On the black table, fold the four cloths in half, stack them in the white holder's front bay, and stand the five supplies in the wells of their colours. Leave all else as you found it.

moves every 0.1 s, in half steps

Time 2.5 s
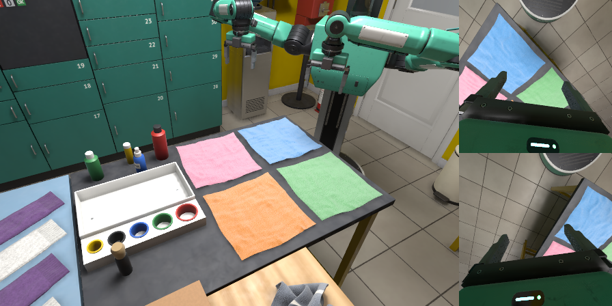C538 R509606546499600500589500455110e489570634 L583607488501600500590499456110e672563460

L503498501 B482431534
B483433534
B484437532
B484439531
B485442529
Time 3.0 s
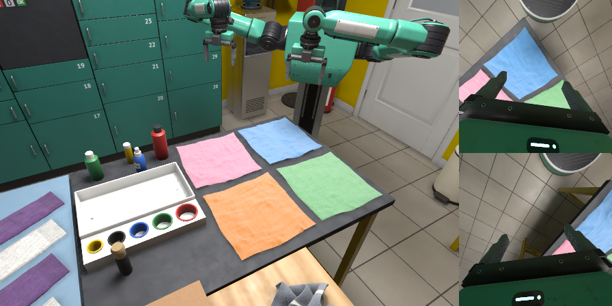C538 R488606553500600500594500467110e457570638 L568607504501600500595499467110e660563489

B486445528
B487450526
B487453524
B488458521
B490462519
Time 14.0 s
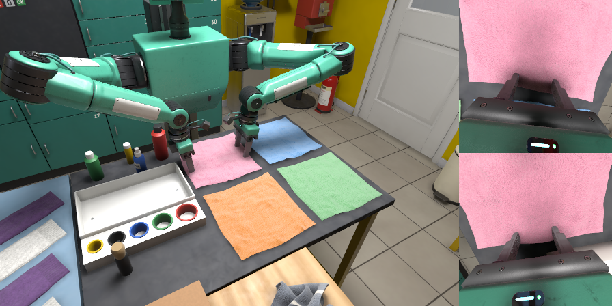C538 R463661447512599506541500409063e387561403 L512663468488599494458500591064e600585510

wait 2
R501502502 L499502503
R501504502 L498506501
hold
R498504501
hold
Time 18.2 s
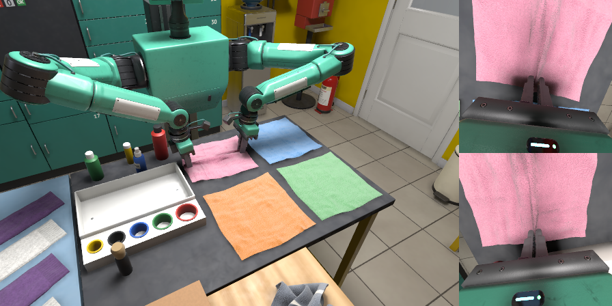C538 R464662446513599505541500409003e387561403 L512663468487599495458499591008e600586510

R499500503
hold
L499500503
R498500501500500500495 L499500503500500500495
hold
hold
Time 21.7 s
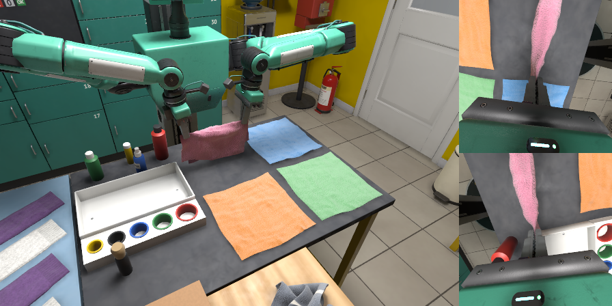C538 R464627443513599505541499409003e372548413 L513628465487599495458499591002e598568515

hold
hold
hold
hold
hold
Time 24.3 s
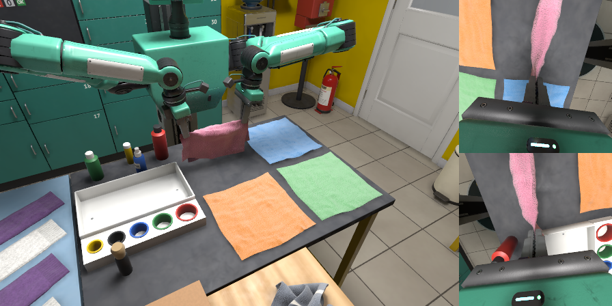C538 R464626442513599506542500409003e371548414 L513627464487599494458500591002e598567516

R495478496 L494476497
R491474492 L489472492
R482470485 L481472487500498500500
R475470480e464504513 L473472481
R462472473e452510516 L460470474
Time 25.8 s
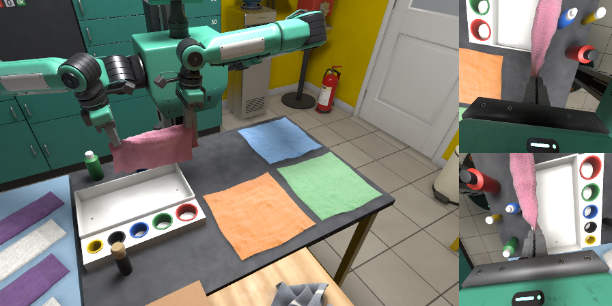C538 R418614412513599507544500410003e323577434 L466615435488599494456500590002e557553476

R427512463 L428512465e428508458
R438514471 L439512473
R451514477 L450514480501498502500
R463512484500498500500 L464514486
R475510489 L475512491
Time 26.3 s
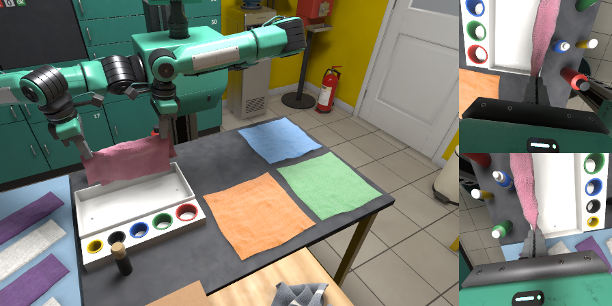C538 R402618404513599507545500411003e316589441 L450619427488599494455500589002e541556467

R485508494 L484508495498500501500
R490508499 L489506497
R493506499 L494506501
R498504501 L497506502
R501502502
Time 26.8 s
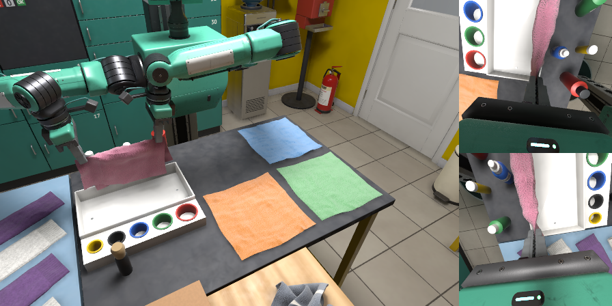C538 R399621402513599507545500411003e314592443 L446622426488599494455500589002e538557466

L501500502
R499500503 L502500503
hold
hold
R502496503
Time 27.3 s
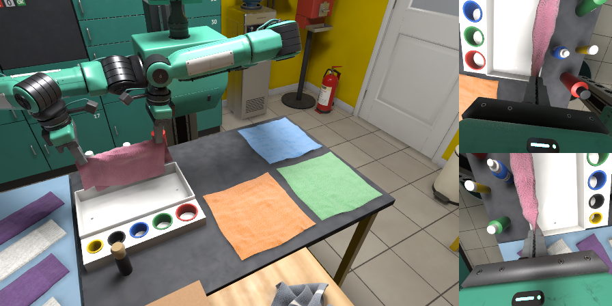C538 R399621402513599507545500411003e314592443 L447622426488599494455500589002e538557466

hold
hold
R502498503 L502498503
R503496505
L502498503
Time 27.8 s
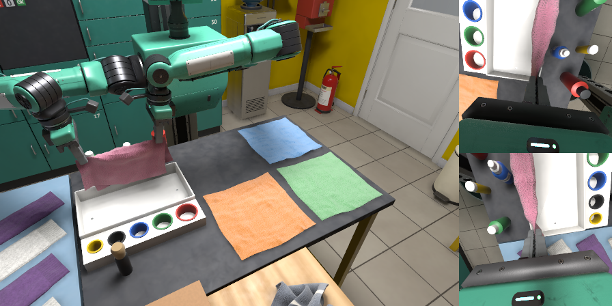C538 R400621402513599507545500411003e314592443 L447622426488599494455500589002e538557466

hold
R501498502
hold
hold
hold
hold
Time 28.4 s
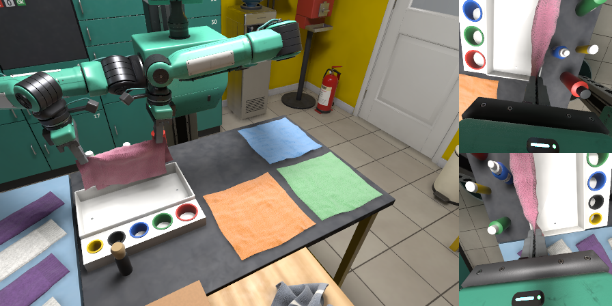C538 R400621402513599507545500411003e314592443 L447622426488599494455500589002e539557466

hold
R500500504 L501500502
L501504502499498498500
R498504505 L499508503
R497510504 L499512503500500500500
R497516504 L499516503
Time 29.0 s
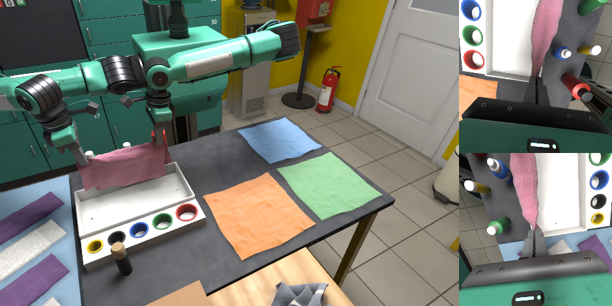C538 R399623403513599507545500411003e314593444 L446625426488599493454501589002e538558465

R499520503498498501500 L499520503
R501522502 L499522503
R500524500500500500500 L501524502
R503526494504502503500 L505526493504500503500
R508528486509500504500 L510528485510500506500
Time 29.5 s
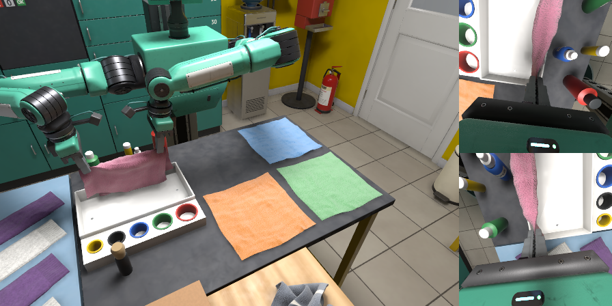C538 R399630402512599509545503411003e314594444 L447632425487599496454498589002e538562464

R513526481513500507500 L513526481513500507500
R513522479511500508500 L514522480513500507500
R513518479511500508500 L512520480513500507500
R512518480514500508500 L513518479514500508500
R513518479516500507500 L515518478514500508500
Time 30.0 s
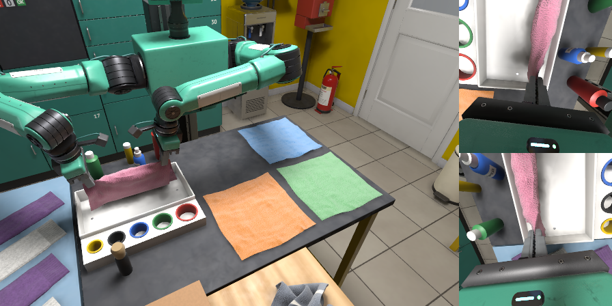C538 R403637395505597522545518412003e321586435 L450638419480598509455483588002e540573461

R513520479516500507500 L514520476514500508500
R513520479514500508500 L512520477514500508500
R513518479513500507500 L513520479514500508500
R513518479513500507500 L513518479514500508500
R512520480513500507500 L513520479513500507500
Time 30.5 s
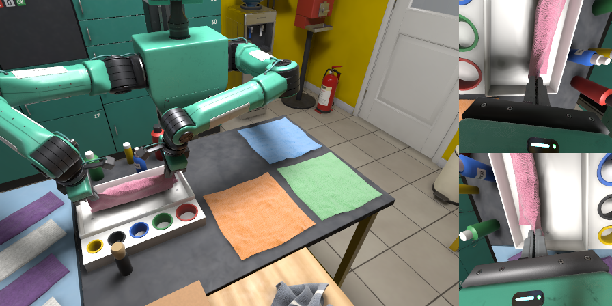C538 R407643388498594535543533416003e331581424 L454644412473594522457468584002e540583459

R512520480510500506500 L512522480512500505500
R512522480510500506500 L512522480509500504500
R512522480507500505500 L513522481507500505500
R513522481506500503500 L513522481507500505500
R511522482505500504500 L511522482506500503500
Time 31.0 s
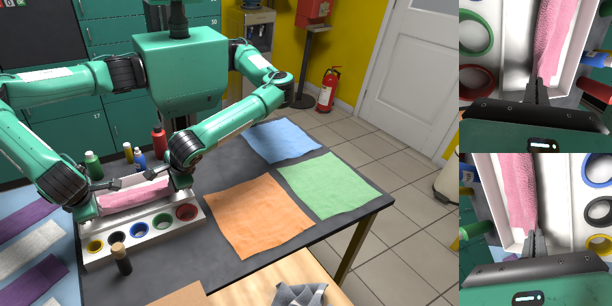C538 R410650382494590544541542419003e341580416 L457651405469590531459458581002e538592457

R507520484504500503500e535498476 L509522483504500503500
R507518487 L508518489
R508514491500500500500 L507516492
R506512494 L507512492
R504508495 L506508494
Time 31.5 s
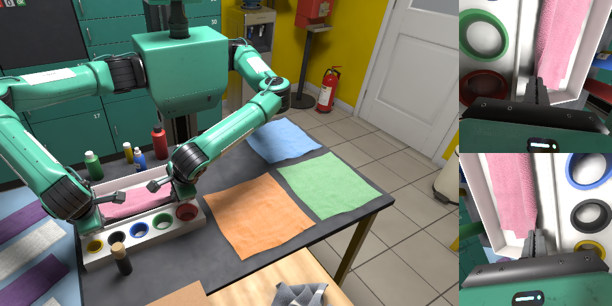C538 R411655379493589545541543420003e346580413 L459656402468589532459457581002e535596456

R503504496 L503506498
R502502499
L501500502
hold
L502498503502500499500
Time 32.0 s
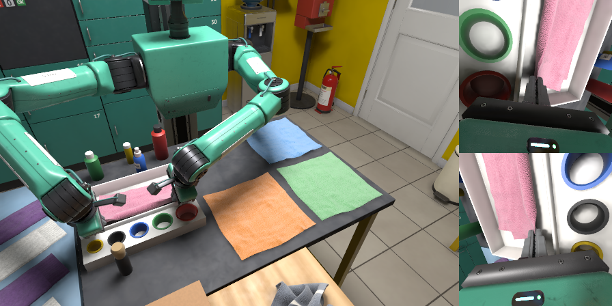C538 R412656378493589545541543420003e347581412 L459657401468589532459457581002e535597456

hold
L499498503
R502496503500500500512 L499498503498500501512
hold
hold
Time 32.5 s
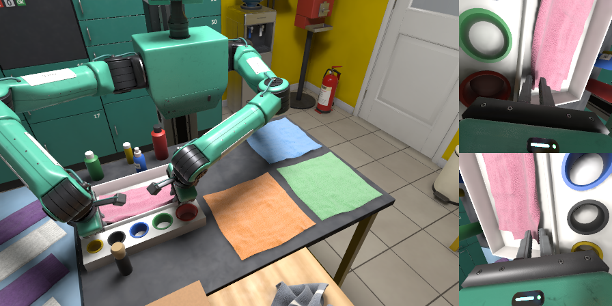C538 R412655378493589545541543420015e347581412 L459657401468590532459457581014e535597456

R499498503
hold
hold
R501496502 L501496502
R503492501 L501492502
R502488499 L503488501
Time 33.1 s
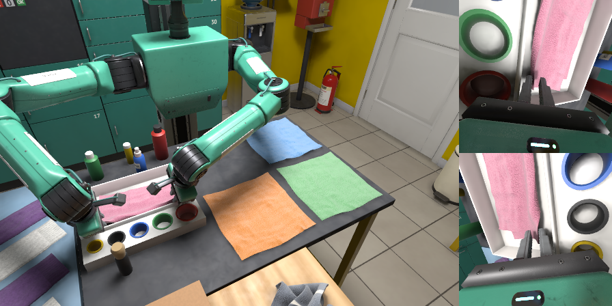C538 R412655378493589545541543420015e347580412 L459657401468589532459457580014e535596456

R503480498497500499500 L503482498497500499500
R503472498494500497500 L503472496494500497500
R502464499488500495500 L503464501490500494500
R501458502484500493504 L502460503484500493504
R500458504481500490500 L500456504481500490500
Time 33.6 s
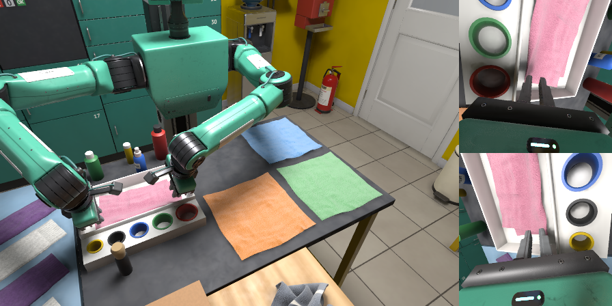C538 R412648377496592539542537417015e343579415 L460650400471592526458463583014e536590457

R498458505478500489507 L498458505477500488505e508446509
R498460508478500489500e464494530 L496460509477500488500e506444510
R497460511480500488508 L497460511480500488508
R496462514481500490500 L495462516481500490500
R492464518481500490508 L493464520482500492508
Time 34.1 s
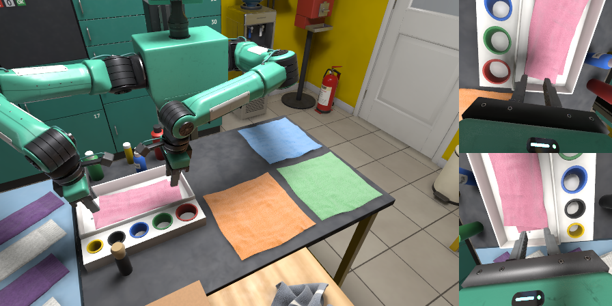C538 R411637379507598518545513412033e332579424 L459638402483598505455487588032e539575460

R491466521483500491500 L491468521483500491500
R491470521486500492504 L491472521484500493504
R495480516490500494500 L494480517490500494500
R499488510494500497500 L497488511495500498500
R500494504 L500494504497500499500
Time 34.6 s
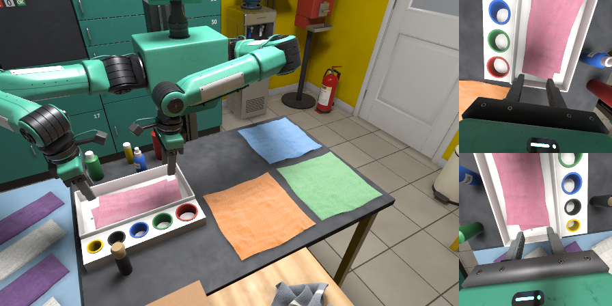C538 R409631383513599506546500411045e324583431 L456632407488599494455500589044e539566462

hold
hold
hold
R500502504500500500497 L497502506500500500497
R501506506500500500489 L494508510500500500490
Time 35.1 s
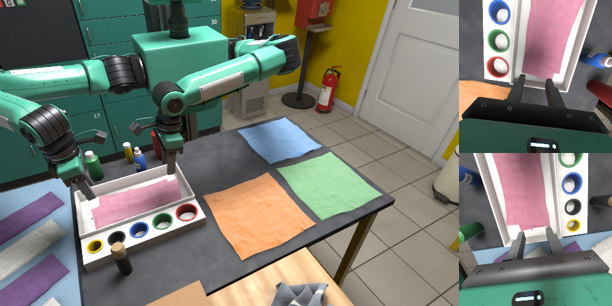C538 R409631383513599506546500411034e324583431 L456633407489599493455501589034e539566462

R501514506 L493516516
R502524508498500501487 L488524520500500500486
R503536510 L486534524
R504544511500500500487 L485544527501500502488
R503552510 L485552527
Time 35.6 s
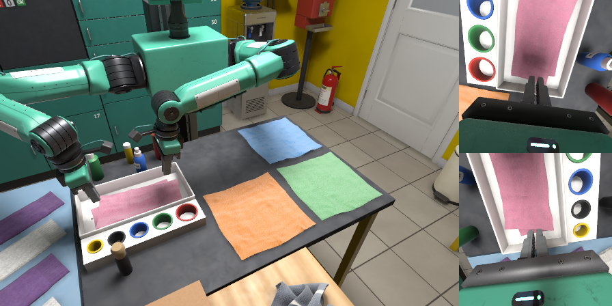C538 R410641385513599506546500411005e324585431 L452642412488599494455500589005e538569461

R502556508500500500495 L487556521498500501495
R500558509 L489558518500498500500
R500556509498500501500 L492556514
R500546504 L496548509
R501536502 L500538504
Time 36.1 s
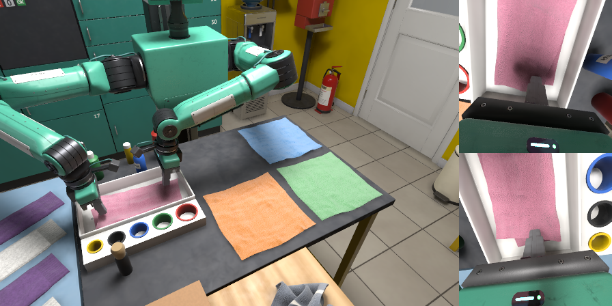C538 R410655386512599506546499411000e324588431 L450656416488599494454500589000e537576459

R502526503 L500526504
R499514503 L500514504
R499504503 L501504502
L501500502
hold
R501498502
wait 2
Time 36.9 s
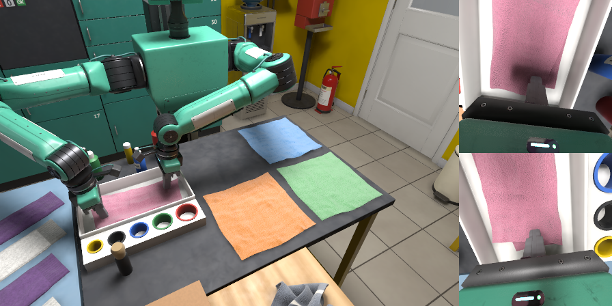C538 R410659386513599506546499411000e324589430 L450661416488599494454500589000e536579458

R502500503 L501500502
R502504503 L501504502
hold
hold
R500502500
R501500497501498502500 L499500503500498500500
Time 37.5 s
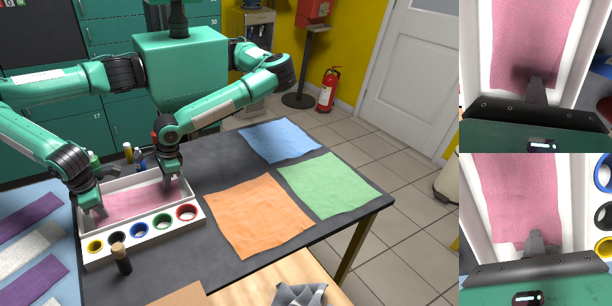C538 R410659386513599506546499411000e324589430 L450661416488599494454500589000e536579458

R502500495501494502500 L497500502500494500500
R504500491500492500500 L494500501500492500500
R504500491500490500500 L492500502498490501500
R503500489500490500500 L492500502498490501500
R503500489500492500500 L494500501500490500500
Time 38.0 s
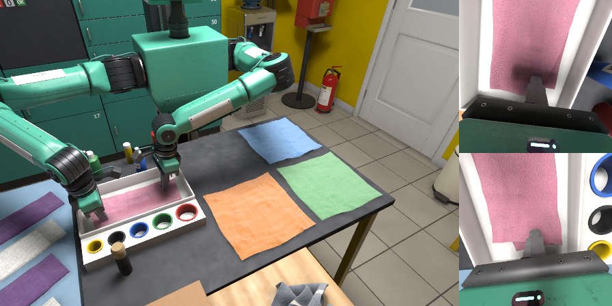C538 R411659383512599507552500415000e326588428 L448661416488599492448500585000e535578458

R504500491500492500500 L494500501500492500500e487494498
R503500494500492500500 L495500503500494500500
R503500496 L497500504500496500500
L499500503
hold
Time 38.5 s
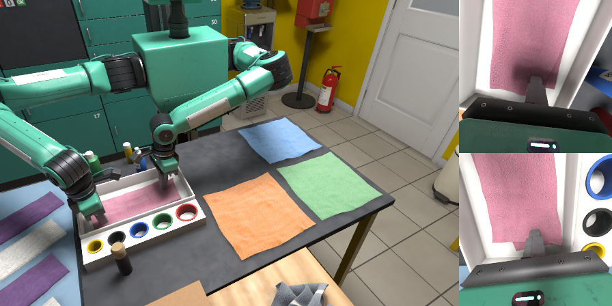C538 R411659381511599508556500417000e328588426 L447661416489599492443500582000e533577458

hold
R501496502 L501498502
R501494502 L501494502
R500488504 L501490502
R500480504498506501500 L502484503
R499476507498518501500 L503480505
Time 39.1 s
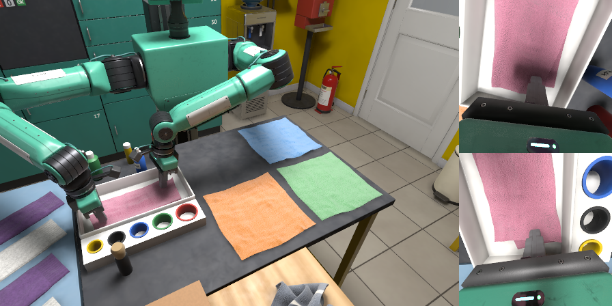C538 R411657381511599507553500415000e327587427 L447659416489599492443500582000e533576458

R500474512501530502500 L505480504
R498476513502536503500 L505480502
R499478514500536504510 L508480502500500500510
R498480517500538504508 L509482504501502497508
R496480518501538502510 L509484504503504496509
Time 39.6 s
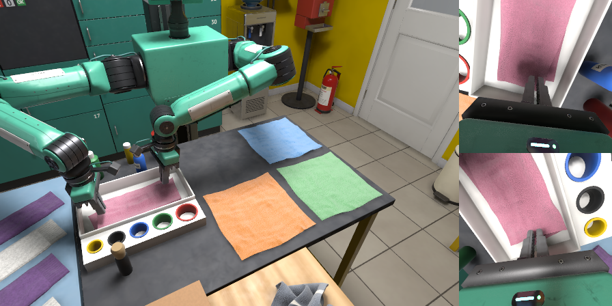C538 R411651385510599504521502402006e325588429 L449654416490599493444500583006e535573459

R496482521501536502500 L509486504503504496500
R496486521500536504503 L512488505503504496505
R497488523500536504500 L512490505
R497490523502536503504e495494507 L512492505501504497504
R497492523502536503500 L512492505503504496500
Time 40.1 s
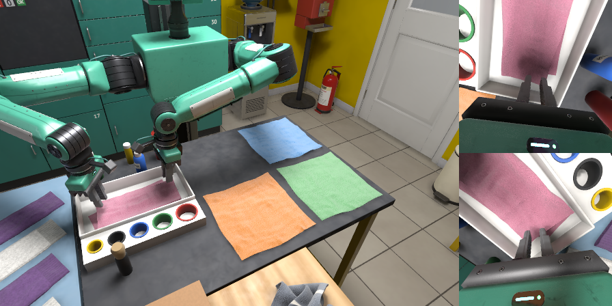C538 R409648390508600502486503401018e322588433 L452652417493600495447500585018e536572460

R497492523500536504504 L510494506503504496504
R496496525500536504500 L511496503501504497500
R495498524499538503504 L512498505503504496504
R497502523501538502500 L512500505503504496500
R497504523502536503504 L509502504503502496504
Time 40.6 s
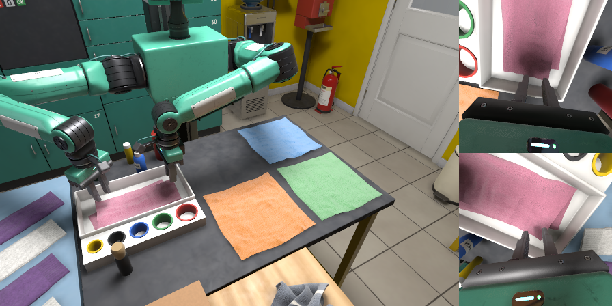C538 R408648396506600500453503412030e320590435 L455651417496600498450500587030e536572460

R496506521502536503500 L509506504501502497500
R496508518500536504500 L509508504501504497500
R496512518500536504500 L509508504502504495500
R498514517502536503500 L509510504502504495500
R498516513501536502500 L506512503
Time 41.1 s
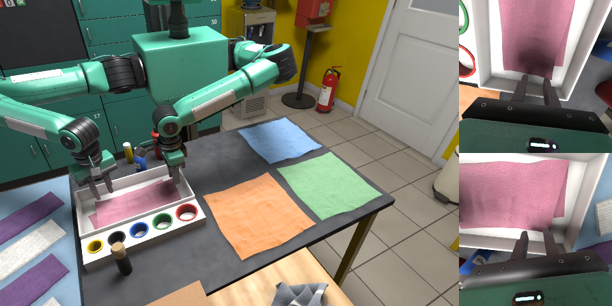C538 R407652400503600500425502434030e319591436 L457654418500600499453500588030e536572460

R499516510499536503500 L505514504502502499500
R500516509500532504500 L504514503
R501514506502524503500 L502512503
R500510504501516502500 L502508503
R499506503500510500500 L502504503
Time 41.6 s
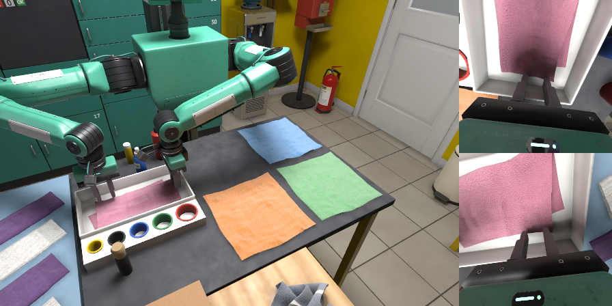C538 R407656401500600500412500453030e320591435 L458658418500600500454500589030e536574459

R499502503500506500500
hold
hold
R503500501498500501505 L499502503500500500504
R503504501 L497506504
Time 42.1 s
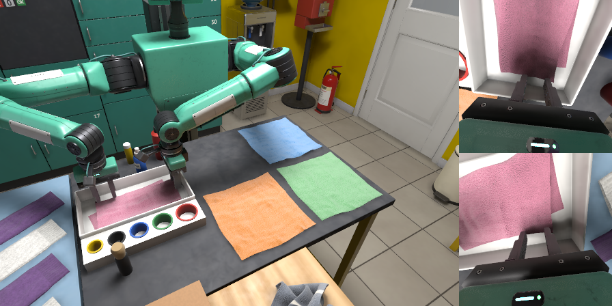C538 R407657401500600500411500455035e320591435 L458658418500600500454500589034e536575459

R503512501 L497512504
R502516499 L499516503
R502514499 L499514503
R501508502 L499510503
R502504503
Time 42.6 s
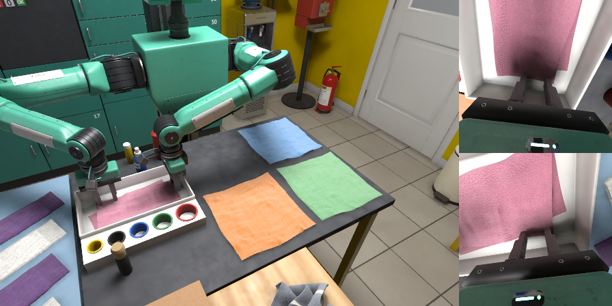C538 R407660401500600500411500455034e321592434 L457662418500600500454500589034e535577458

hold
hold
R502502503500498500494 L501504502500500500494
R505502504500498500490 L501502502500500500490
R507502505501500502490
R507502505501500502492 L500502504502502499492
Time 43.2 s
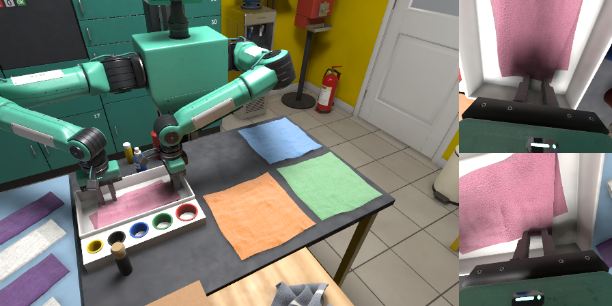C538 R408660401500600500411500454023e321591433 L457662418500600499454501589024e535576458

R507502505
R506502506500500500494 L499502503500500500494
R507502508
R507502508500500500495 L502502503500500500495
R506502506500500500495 L502502503501500502495
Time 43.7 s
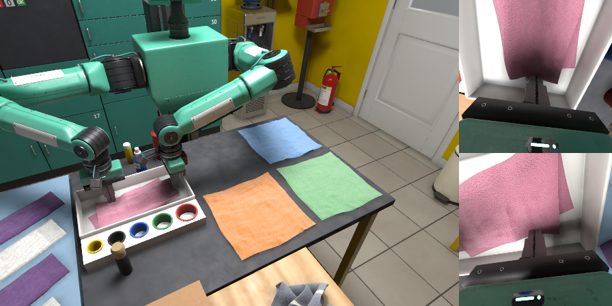C538 R409660402501600500411500454001e322591432 L457662418500600499454501589002e535576458

R506502506
R506502506501500502500
hold
hold
hold
hold
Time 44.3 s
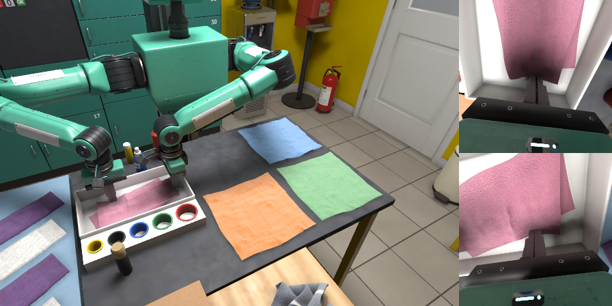C538 R410660402500600500411500454000e323590431 L457662418499600500454500589002e536577459

L501494502
L498484501
L496470500
L495464498500500500495
L496470497
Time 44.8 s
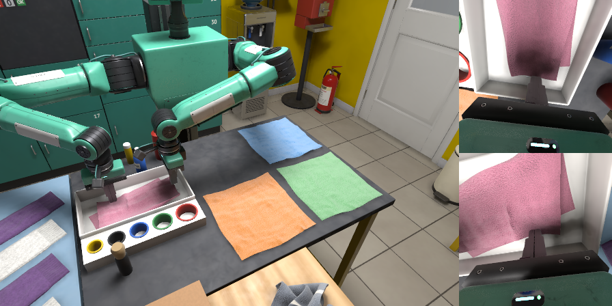C538 R410660402500600500411500454000e323590431 L456656417500600500454500589000e535574459

L499480498
L500490500
L500496500
hold
hold
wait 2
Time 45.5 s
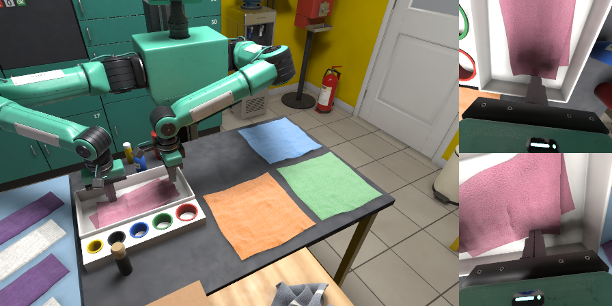C538 R410660402500600500411500454000e323590431 L456654417500600500454500589000e535573459

R500490504 L502498503500500500510
R500478504500500500525 L500496504498500501513
R501472502500496500500 L500492504497500504500
R502472499500492500540 L500490504497500504524
R503480496500488500500 L501492506497500504500
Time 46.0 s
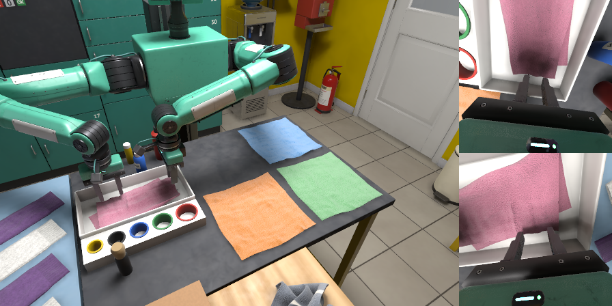C538 R410654402500600500413500451050e322590432 L456653417498600499454500589024e536573460

R503490494500484500524 L498492505497500506511
R503498496500482500500 L497494504497500506500
R502506499500482500500 L497496504497500506512
R501514502 L496496505497500506500
R501518502 L497496504497500506509
